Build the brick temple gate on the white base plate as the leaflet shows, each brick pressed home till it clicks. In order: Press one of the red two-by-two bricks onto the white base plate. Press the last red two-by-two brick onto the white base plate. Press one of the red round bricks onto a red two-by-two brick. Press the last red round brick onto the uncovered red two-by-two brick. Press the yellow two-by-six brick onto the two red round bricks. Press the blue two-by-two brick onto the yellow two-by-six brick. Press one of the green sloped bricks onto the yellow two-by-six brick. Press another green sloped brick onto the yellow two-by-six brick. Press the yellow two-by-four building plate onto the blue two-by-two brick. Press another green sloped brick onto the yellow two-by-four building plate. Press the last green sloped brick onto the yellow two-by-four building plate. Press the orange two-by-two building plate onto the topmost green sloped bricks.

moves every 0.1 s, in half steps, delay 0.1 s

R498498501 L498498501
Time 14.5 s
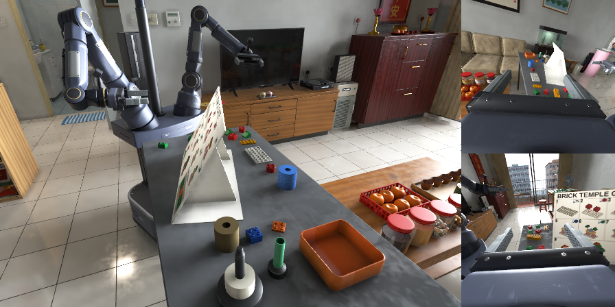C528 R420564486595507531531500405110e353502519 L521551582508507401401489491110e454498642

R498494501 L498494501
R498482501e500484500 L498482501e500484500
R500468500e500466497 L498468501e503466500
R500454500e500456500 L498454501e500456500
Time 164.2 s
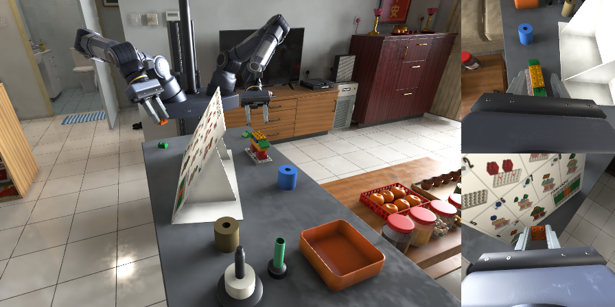C528 R442574448548584473451500413031e360520520 L523589480504565424400500494054e552511585

L491502552500538500500
L489506553500538500500
L492510553500538500500
L492510550498536501500
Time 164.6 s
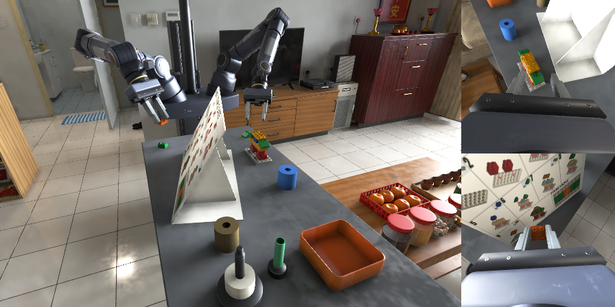C528 R442574448548584473451500413031e360520520 L521590491482565426403500523054e550503593

L490516554500536500500
L492522556500536500500
L490526554501536502500
L492530553501536502500
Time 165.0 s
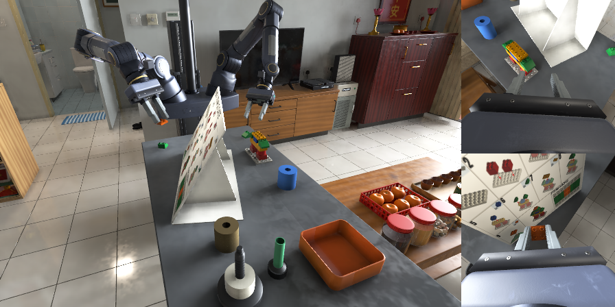C528 R442574448548584473451500413031e360520520 L519593502463565433413501549054e544496594

L492532553500538500500
L492536556500538500500
L489538553498536501500
L488540548498534501500
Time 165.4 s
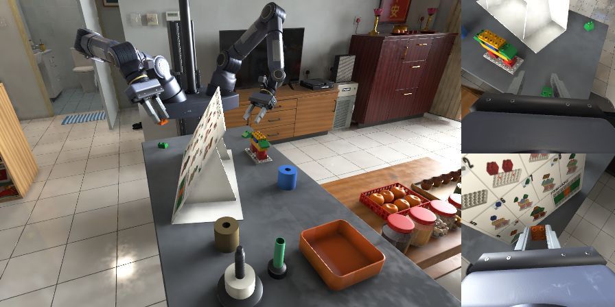C528 R442574448548584473451500413031e360520520 L517600514446565446430500571054e547500593

L487538537500528500500
L488534521500518500500
L490520510500508500500
hold
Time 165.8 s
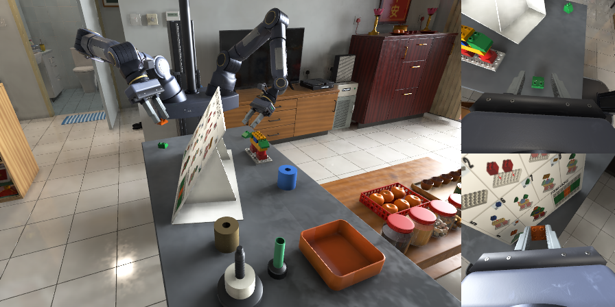C528 R442574448548584473451500413031e360520520 L515609521436564458446500584054e551506589

hold
hold
hold
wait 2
L499518498
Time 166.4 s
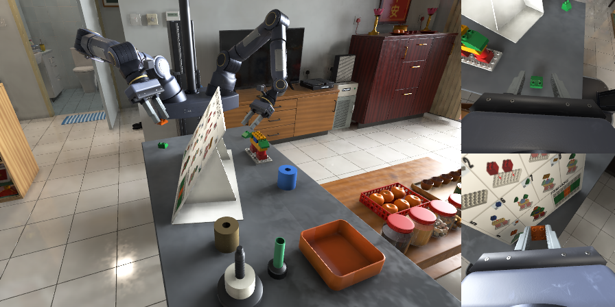C528 R442574448548584473451500413031e360520520 L514609521435564459446500584054e551506589

L495536496
L494540495
L495532496500500500500
L497518500
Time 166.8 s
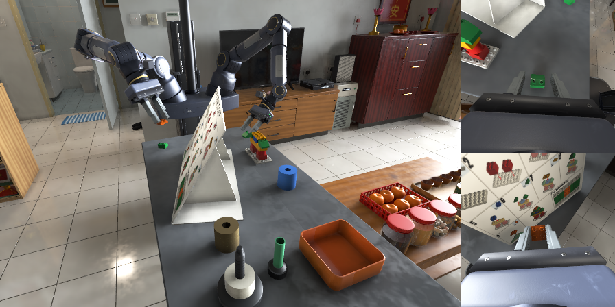C528 R442574448548584473451500413031e360520520 L513616520435564459446500584054e553511586

hold
hold
L500498503500500500460
L500498503500500500460
L501498502500500500460
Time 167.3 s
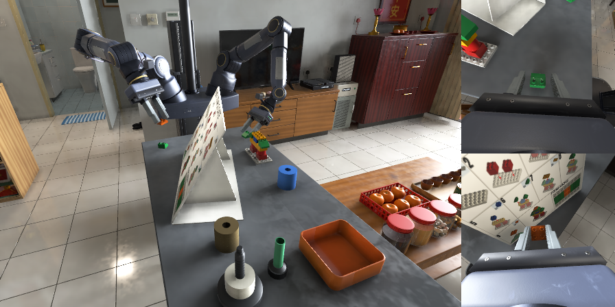C528 R442574448548584473451500413031e360520520 L513618520435564459446500584054e554513585

hold
L498498501500500500460
L498498501500500500469
hold
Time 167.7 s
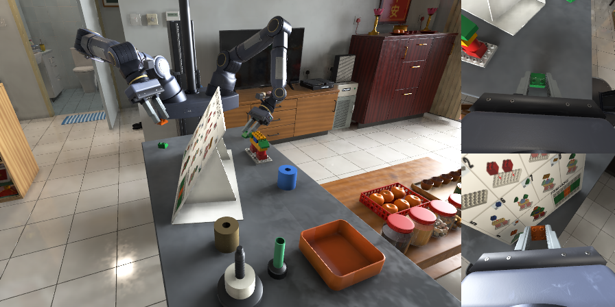C528 R442574448548584473451500413031e360520520 L513618520435564459446500584030e553513585

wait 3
L500472500
L500444497500496500500
L502430486500482500500
L503430470500470500500
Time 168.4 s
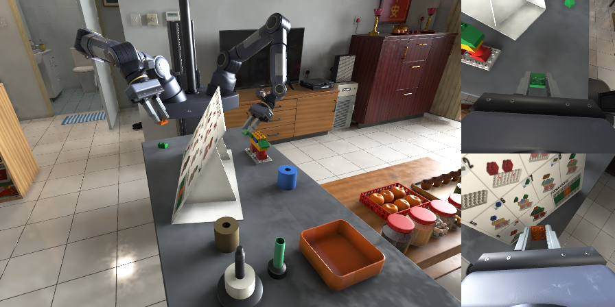C528 R442574448548584473451500413031e360520520 L513612520436564458445500584030e551508587

L504438465500466500500
L505448464500464500500
L507458462500462500500
L508466464500462500500
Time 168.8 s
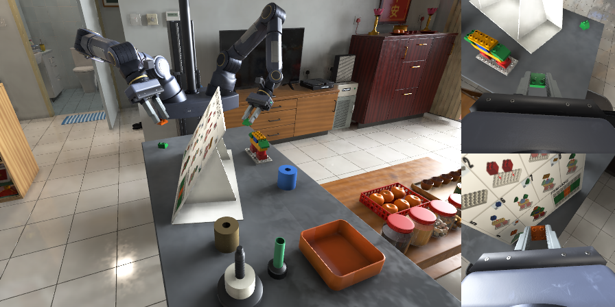C528 R442574448548584473451500413031e360520520 L514599512448565444427499568030e546499593

L507472465497462500500
L507478465497464500500e525514517
L507488472500470500500e543532518
L503492480502476499500
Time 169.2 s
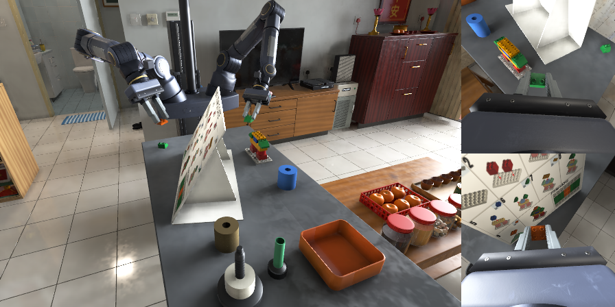C528 R442574448548584473451500413031e360520520 L515593504466564431410500544030e547498597

L505490479500476500500e573576521
L510488473497470500500
L511484467497464500500
L509486466498462501500
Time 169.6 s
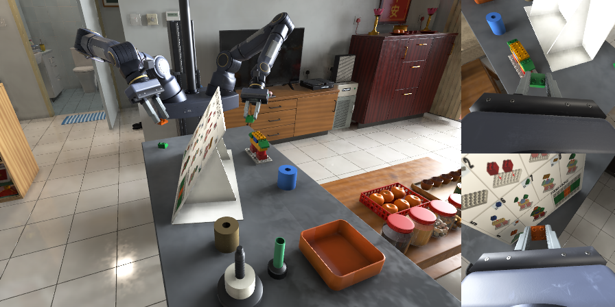C528 R442574448548584473451500413031e360520520 L517591499480565427403500526030e561512600

L508490467497462500500
L508494467499462498500
L508494467500464500500
L509496466500464500500
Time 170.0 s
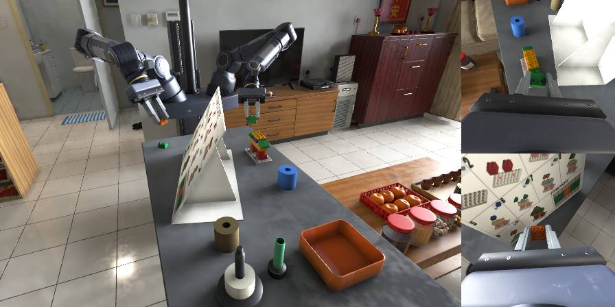C528 R442574448548584473451500413031e360520520 L519589491502564423400500497030e562520592

L509500466500464500500
L509506471500472497500
L508512477500480497500
L505510486500490500500
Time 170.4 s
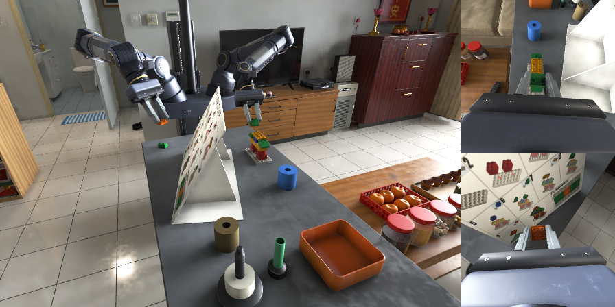C528 R442574448548584473451500413031e360520520 L521590483521564426404500473030e557523581

hold
hold
hold
hold
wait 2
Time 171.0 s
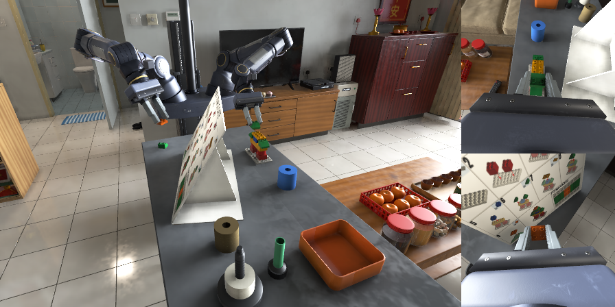C528 R442574448548584473451500413031e360520520 L521591481524565427405500469030e555524579

hold
L509500481500498500500
L516500458
L517502453503498500500
L515504459
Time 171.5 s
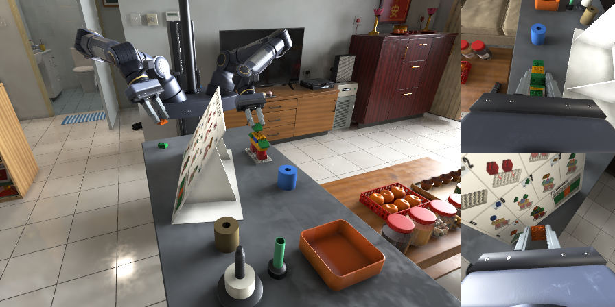C528 R442574448548584473451500413031e360520520 L523591476524565428405500468030e554526576

L511506472501500502500
L508510484
L502508493
hold
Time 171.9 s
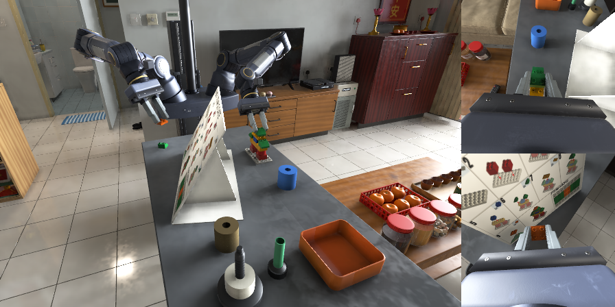C528 R442574448548584473451500413031e360520520 L526594469524566429405500468030e552528573

hold
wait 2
L502500503
L502502503
L500504503
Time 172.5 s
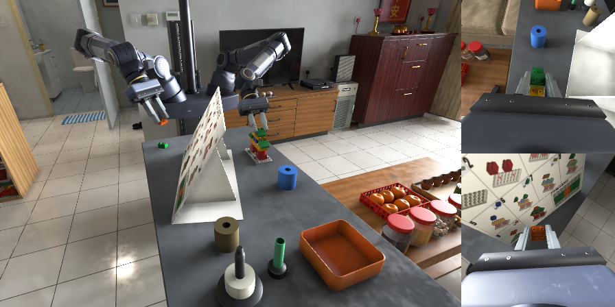C528 R442574448548584473451500413031e360520520 L526594469524566429405500467030e552529573

L500506503
L500508503
L501510502
L501516502
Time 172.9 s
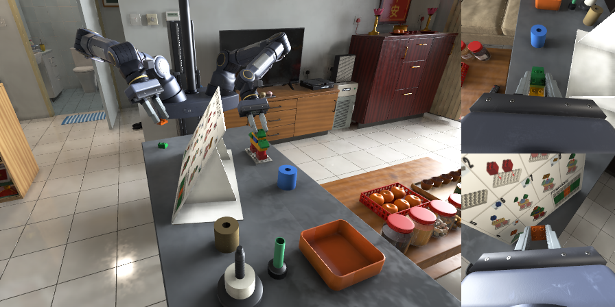C528 R442574448548584473451500413031e360520520 L525595469524566429405500467030e552529572

L501520502
hold
hold
L500506503
L500500503503500500524
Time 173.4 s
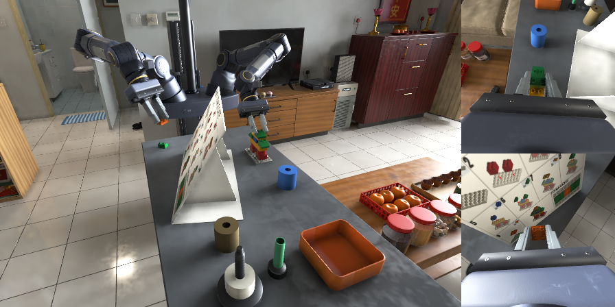C528 R442574448548584473451500413031e360520520 L525595469525565428405500467030e552530572

L500498503
hold
hold
hold
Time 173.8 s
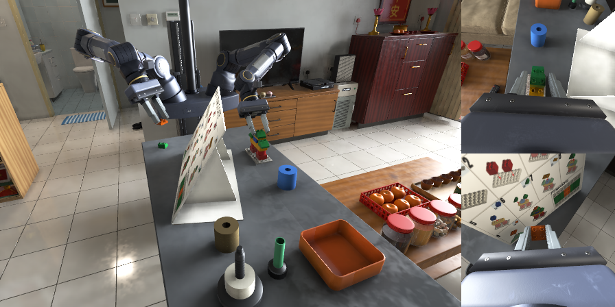C528 R442574448548584473451500413031e360520520 L525596469524566429405500467052e552530572

L501496502
L501492502
L498470497e498494501
L488452497
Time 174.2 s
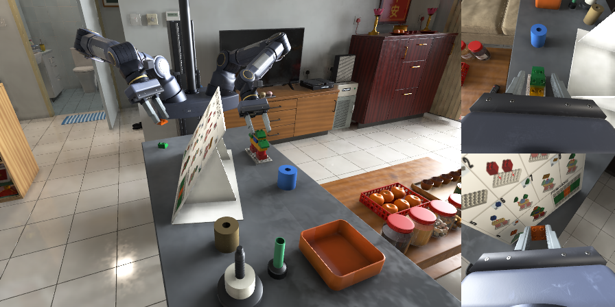C528 R442574448548584473451500413031e360520520 L525594469524566429405500468054e552529572

L461464524
L434490556500502500500
L421508575
L421516578498502501500
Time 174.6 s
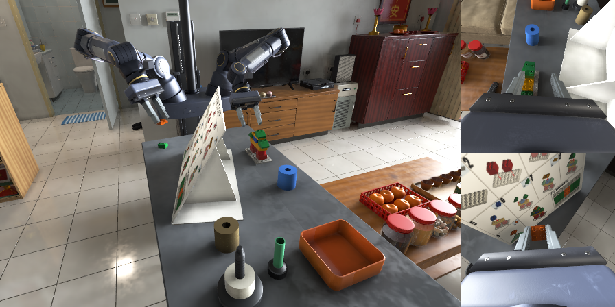C528 R442574448548584473451500413031e360520520 L515589476524566429405500468054e551525573

L420518577e488502487
L418520578500502500500e482506479
L416520572500504500500e473508470
L410520566499506498500e463512460
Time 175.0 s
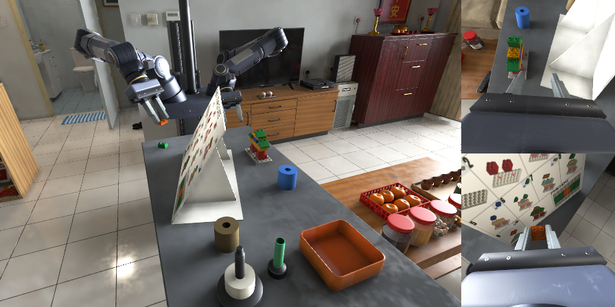C528 R442574448548584473451500413031e360520520 L498593493522566428405500470054e548524571

L404520556499510498500
L398520543499514498500
L391520528497518500500
L391520514497520500500
